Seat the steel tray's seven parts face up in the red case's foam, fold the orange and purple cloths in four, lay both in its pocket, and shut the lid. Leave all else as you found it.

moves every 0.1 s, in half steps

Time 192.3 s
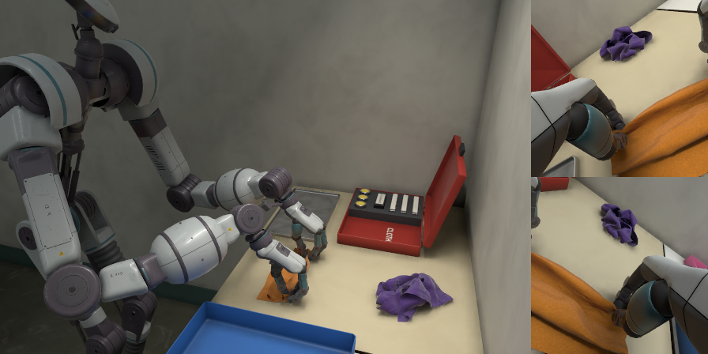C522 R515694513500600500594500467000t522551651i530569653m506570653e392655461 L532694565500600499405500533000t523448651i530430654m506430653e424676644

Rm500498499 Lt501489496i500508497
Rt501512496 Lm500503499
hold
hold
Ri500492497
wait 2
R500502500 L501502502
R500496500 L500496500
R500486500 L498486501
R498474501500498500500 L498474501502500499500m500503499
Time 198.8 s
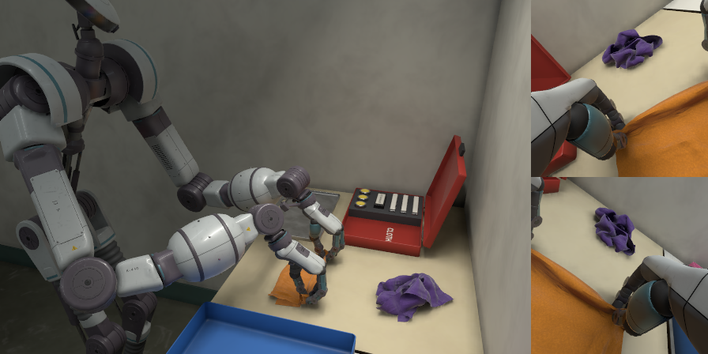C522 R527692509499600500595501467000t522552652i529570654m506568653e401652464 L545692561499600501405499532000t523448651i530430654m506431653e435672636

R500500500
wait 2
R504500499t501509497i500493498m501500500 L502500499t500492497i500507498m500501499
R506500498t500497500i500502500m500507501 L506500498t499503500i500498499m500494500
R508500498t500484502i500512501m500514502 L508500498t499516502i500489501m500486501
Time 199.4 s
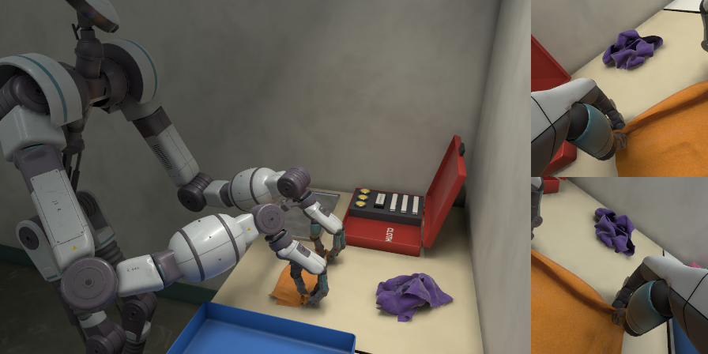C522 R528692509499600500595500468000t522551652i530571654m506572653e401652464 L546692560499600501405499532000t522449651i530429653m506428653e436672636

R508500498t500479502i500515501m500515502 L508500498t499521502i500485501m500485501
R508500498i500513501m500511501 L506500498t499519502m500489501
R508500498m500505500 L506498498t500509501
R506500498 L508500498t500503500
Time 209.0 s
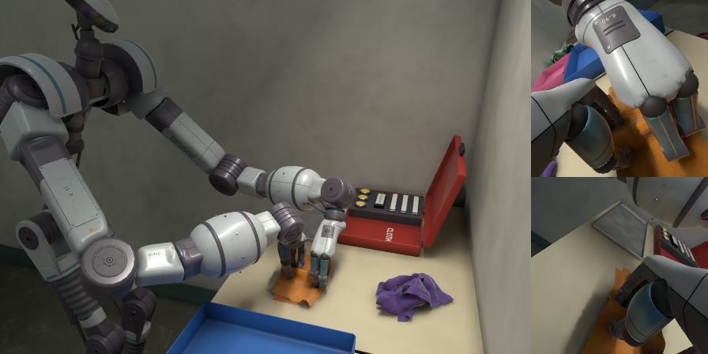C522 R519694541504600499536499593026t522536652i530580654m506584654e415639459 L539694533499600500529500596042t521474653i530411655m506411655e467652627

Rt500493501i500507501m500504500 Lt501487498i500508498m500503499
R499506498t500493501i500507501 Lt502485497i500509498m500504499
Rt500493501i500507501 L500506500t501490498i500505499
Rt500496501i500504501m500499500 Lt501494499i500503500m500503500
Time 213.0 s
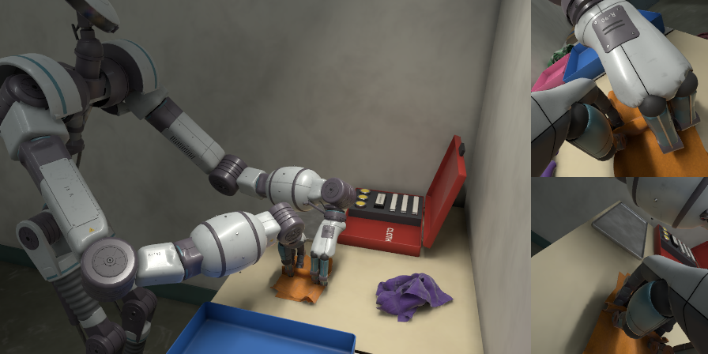C522 R519694541504600499536499593001t522550651i530571653m506572653e415639459 L539694533499600500529500596000t522449651i530429653m505429653e467652627

hold
hold
Lt501489496m501503499
R501510497
Li499508497
R499508498
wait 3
R501504497 L502506499
R501500497 L502500499
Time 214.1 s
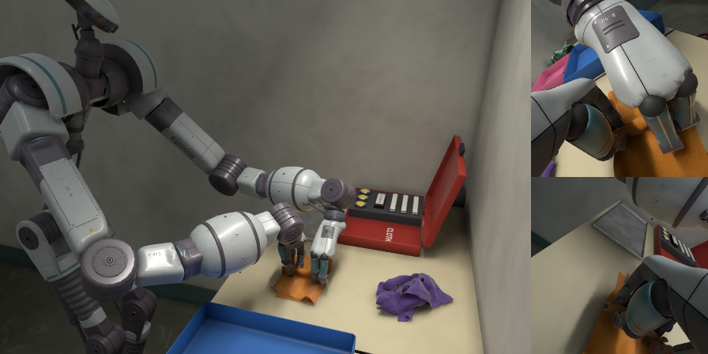C522 R519694541504600499536499593001t522550651i530570653m506572653e415639459 L538694533499600500529500596000t522449651i529429653m506429653e467652627

R501490497 L502490499
R502480499 L503478501
R500466500498500501500 L500466500
R499462503 L500460500
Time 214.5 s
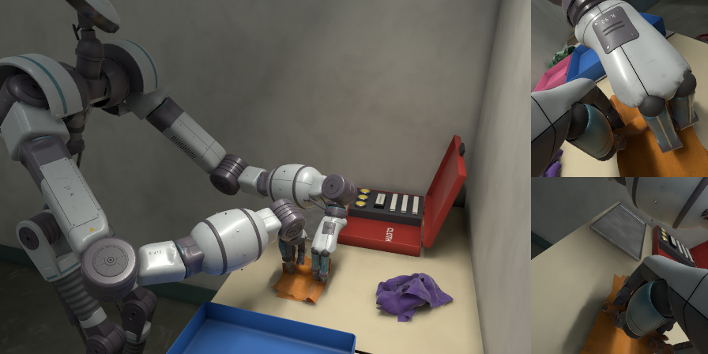C522 R519690541503600499536500593001t521550651i530570653m506572653e415637458 L539690533499600500529500596000t522449651i529429653m506430653e467651628

R500458500 L500458500
R500458500 L500456500
R500456500501498502500 L498456501
R497456503 L499456503
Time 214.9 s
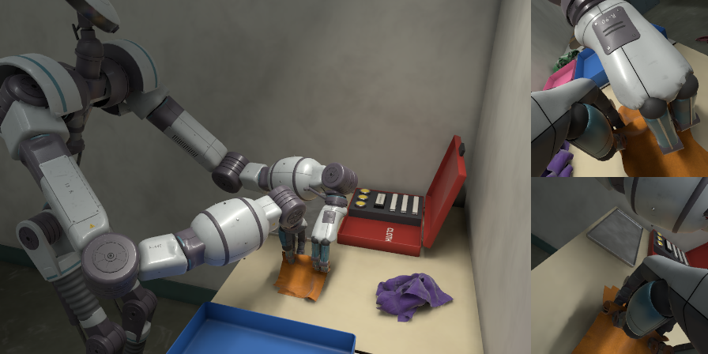C522 R519681541503600498536500593001t521550651i530570653m506572653e417634457 L539681533499600500529500596000t522449651i529429653m506430653e469649628

R495454504 L495454506501500502500
R492454507 L492454507
R490454507 L490456507
R488460508 L488460508
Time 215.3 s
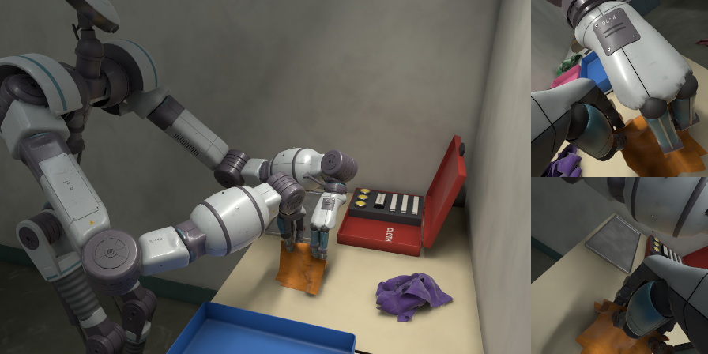C522 R518672542503600498535500594001t521550651i530570653m506572653e418631455 L537672534498600500529500596000t522449651i529429653m506430653e471647629

R487464510 L486464509
R483468512 L483466512
R478470515 L478472515
R474474518e499490490 L474474518
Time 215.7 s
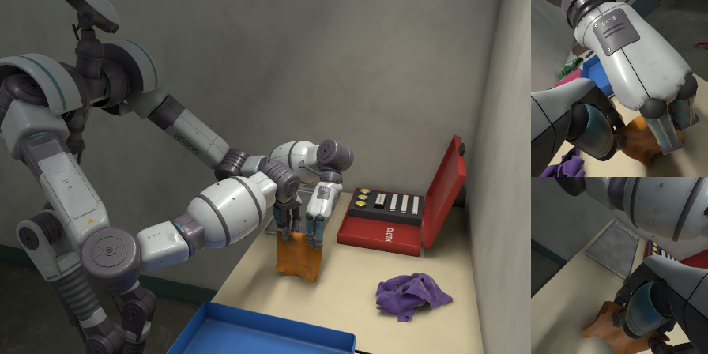C522 R514665544503600498535500594001t521550651i530570653m506572653e418630454 L534664536498600500529500596000t522449651i529429653m506430653e471647632

R469478522 L469480520
R467480523 L467482521
R469486520 L469486520
R472490517 L474488518
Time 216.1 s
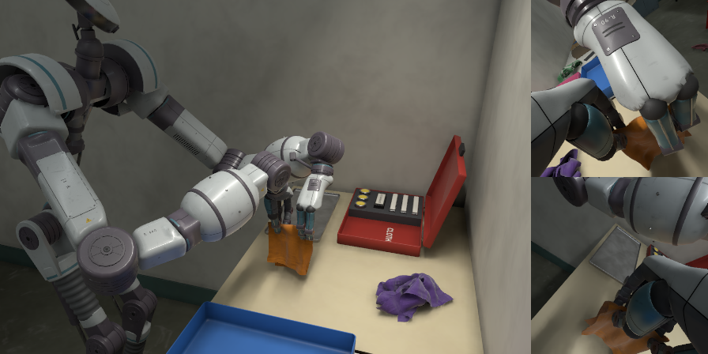C522 R508660549503600498535500594001t521550651i530570653m506572653e418629452 L528660541499600500529500596000t522449651i529429653m506430653e468649637

R481494512 L481494512
R488498508 L488498508
hold
hold
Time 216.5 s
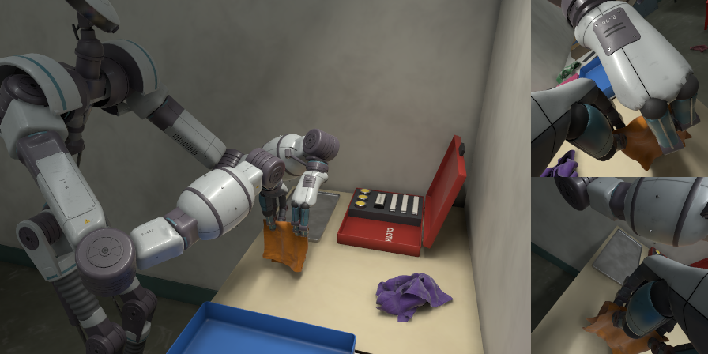C522 R505660551503600499535500594001t521550651i530570653m506572653e417629452 L525660543498600500529500596000t522449651i529429653m506430653e467650639

hold
hold
hold
hold
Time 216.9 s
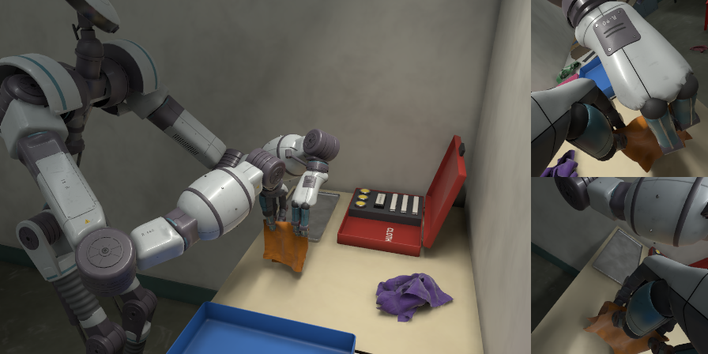C522 R505660551503600499535500594001t521550651i530570653m506572653e417629452 L525660543498600500529500596000t522449651i529429653m506430653e467650639

hold
hold
hold
hold
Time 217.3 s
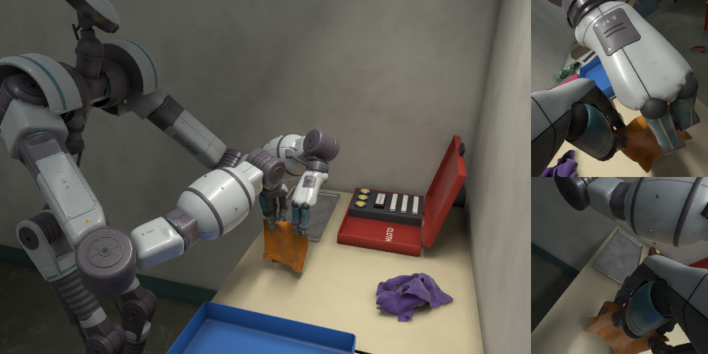C522 R505660551503600499535500594001t521550651i530570653m506572653e417629452 L525660543498600500529500596000t522449651i529429653m506430653e467650639

hold
hold
hold
hold
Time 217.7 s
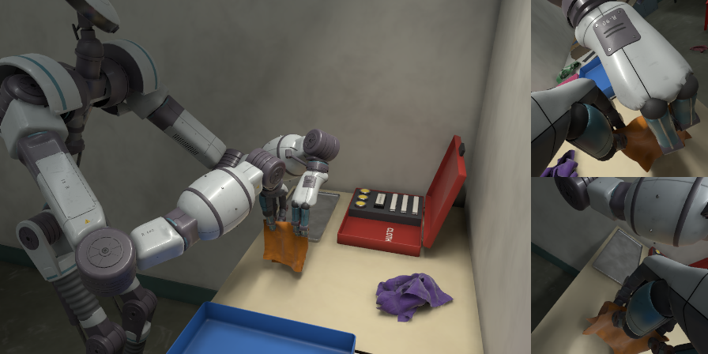C522 R505660551503600499535500594001t521550651i530570653m506572653e417629452 L525660543498600500529500596000t522449651i529429653m506430653e467650639

hold
R495500504 L494500502
R490500507 L489500505
R480502510500502500500 L482502510
R473502515 L475504514
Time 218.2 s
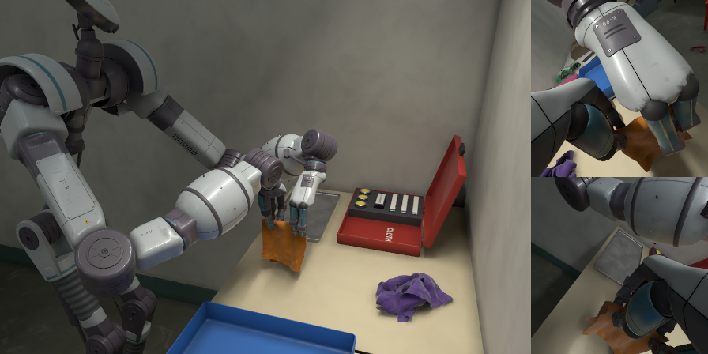C522 R504660552503600499536500593001t521550651i530570653m506572653e416630452 L523660544498600500529500596000t522449651i529429653m506430653e466651641

R467506516 L467508516502500499500
R465508517 L465508515
R468512512 L469512509
R474516504 L476516503
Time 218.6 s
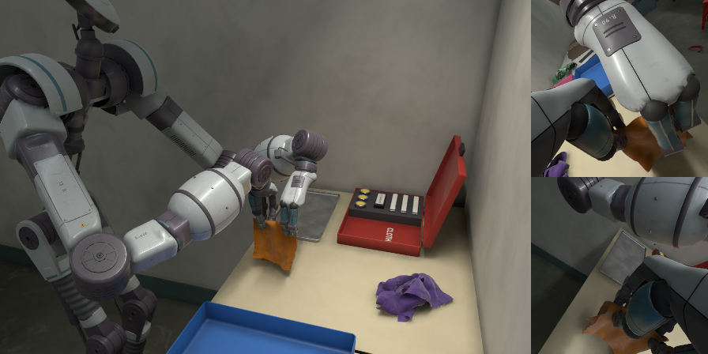C522 R497661555503600499536500593001t521550651i530570653m506572653e413632451 L516661547499600501529499596000t522449651i529429653m506430653e462654645

R480520489 L480520489
R482526476 L480526477
R481528466 L481528466e485516478
R482526464 L484526463
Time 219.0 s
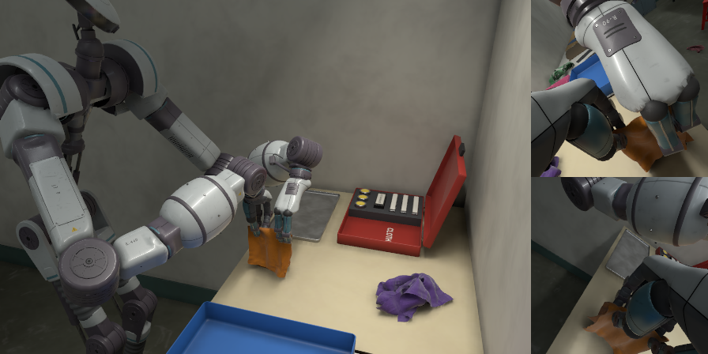C522 R493666551503600499536500593001t521550651i530570653m506572653e408633448 L512666543498600501529499596000t522449651i529429653m506430653e459657644

R484522461 L486522460
R486520462 L486520462
R488516462 L488518462
R488514462 L488516462
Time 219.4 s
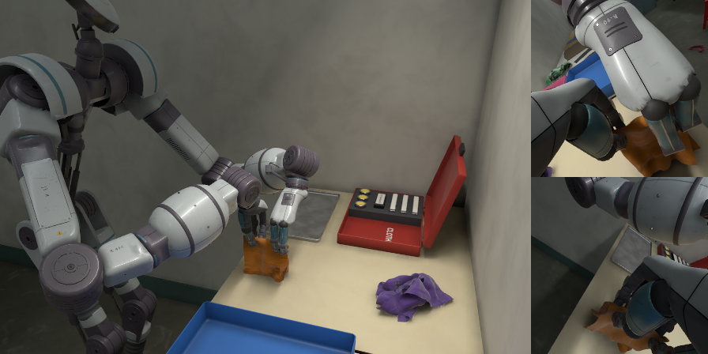C522 R490670544503600499536500593001t521550651i530570653m506572653e401633444 L509670535498600501529499596000t522449651i529429653m506430653e458658638

R486516460 L488516462
R486516460 L488516460
R488518462 L486518462
R489518464 L486518462
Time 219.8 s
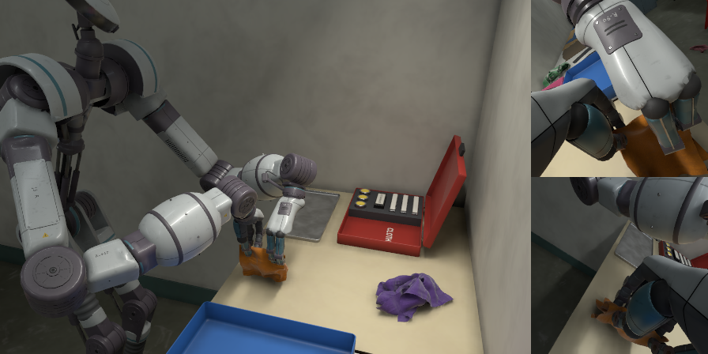C522 R487673536503600499536500593001t521550651i530570653m506572653e394632439 L507674527498600501529499596000t522449651i529429653m506430653e457659633

R487520464 L489520464
R487522466 L489522466
R487524466 L490524468
R490526468 L490526468
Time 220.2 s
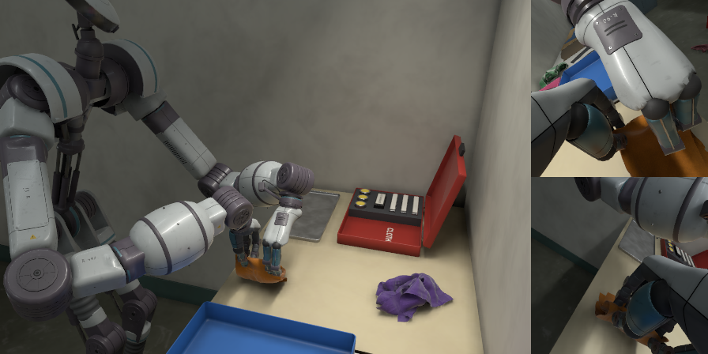C522 R485678529503600499536500593001t521550651i530570653m506572653e388632436 L504678521498600501529499596000t522449651i529429653m506430653e456661629

R490526468 L490528468
R489530470 L489530470
R489528470 L488528468e499502490
R489528470e475492487 L490528468e510492499
